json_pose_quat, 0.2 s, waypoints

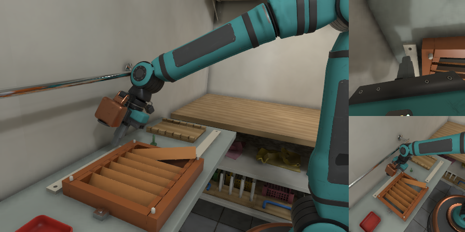R 634 264 37, 21 40 -89, -93 -19 -31, 0. Camera 96 704 345, 56 -77 -30, -80 -60 6
{"arm": {"position": [0.634, 0.264, 0.037], "rotation": [0.230, -0.772, 0.591, 0.039], "gripper": 0.000}}

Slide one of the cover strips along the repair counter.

{"arm": {"position": [0.634, 0.264, 0.028], "rotation": [0.227, -0.773, 0.591, 0.036]}}
